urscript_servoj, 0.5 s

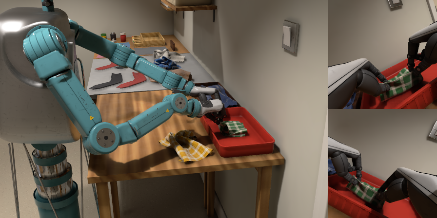R joints 29 19 -27 93 5 -40 46, 631 -146 64, 45 34 -82, 89 -13 44, 0, tips 13 41 125, 16 53 126, 6 45 64. L joints 67 10 -84 63 -1 -27 95, 660 -58 58, 34 -46 -82, -89 13 -44, 0, tips 17 -37 124, 20 -52 126, 6 -45 63. Torso joints 294. Base. Camera 193 -1321 603, 18 91 -37, 98 -21 -3
servoj([0.5110, 0.3336, -0.4645, 1.6256, 0.0900, -0.6944, 0.8030]) # right
rq_move(255) # right
set_thumb([0.013, 0.041, 0.125]) # right
set_index([0.016, 0.053, 0.126]) # right
set_middle([0.006, 0.045, 0.064]) # right
servoj([1.1718, 0.1691, -1.4615, 1.1025, -0.0232, -0.4682, 1.6618]) # left
rq_move(255) # left
set_thumb([0.017, -0.037, 0.124]) # left
set_index([0.020, -0.052, 0.126]) # left
set_middle([0.006, -0.045, 0.063]) # left
set_torso([0.294])
set_base([0.000, 0.000, 0.0000])

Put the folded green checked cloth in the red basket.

servoj([0.5077, 0.3506, -0.4745, 1.6379, 0.1462, -0.7483, 0.7994]) # right
set_thumb([0.015, 0.051, 0.122]) # right
set_index([0.017, 0.044, 0.123]) # right
set_middle([0.006, 0.045, 0.063]) # right
servoj([1.1873, 0.1827, -1.5038, 1.1330, 0.0847, -0.4951, 1.6329]) # left
set_thumb([0.017, -0.054, 0.118]) # left
set_index([0.019, -0.035, 0.119]) # left
